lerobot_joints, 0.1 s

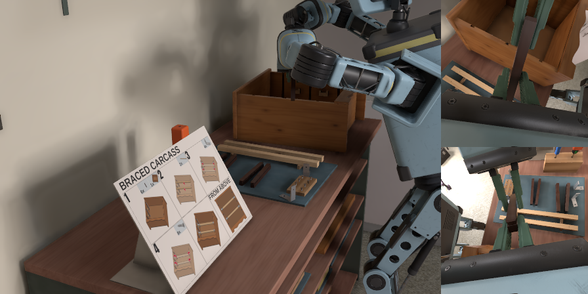R joints 134 36 -98 106 -42 55 -42, 417 -5 333, -14 69 -71, 98 20 0, 13. L joints 135 48 -99 125 -68 44 -5, 407 48 301, 15 -69 -71, -98 -20 -1, 20. Torso joints 460. Base. Camera 44 1826 750, 32 -88 -36, -94 -33 -2
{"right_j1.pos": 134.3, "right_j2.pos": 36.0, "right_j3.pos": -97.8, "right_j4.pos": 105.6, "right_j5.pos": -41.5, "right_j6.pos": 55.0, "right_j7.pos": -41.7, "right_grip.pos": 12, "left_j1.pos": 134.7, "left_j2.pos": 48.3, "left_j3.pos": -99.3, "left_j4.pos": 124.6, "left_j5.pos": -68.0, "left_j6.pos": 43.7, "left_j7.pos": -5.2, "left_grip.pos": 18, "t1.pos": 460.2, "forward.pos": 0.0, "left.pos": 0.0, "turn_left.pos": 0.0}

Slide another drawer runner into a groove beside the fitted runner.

{"right_j1.pos": 134.3, "right_j2.pos": 36.0, "right_j3.pos": -97.8, "right_j4.pos": 105.6, "right_j5.pos": -41.5, "right_j6.pos": 55.0, "right_j7.pos": -41.8, "right_grip.pos": 0, "left_j1.pos": 134.7, "left_j2.pos": 48.3, "left_j3.pos": -99.3, "left_j4.pos": 124.7, "left_j5.pos": -68.0, "left_j6.pos": 43.7, "left_j7.pos": -5.2, "left_grip.pos": 31, "t1.pos": 460.2, "forward.pos": 0.1, "left.pos": 0.1, "turn_left.pos": 0.0}
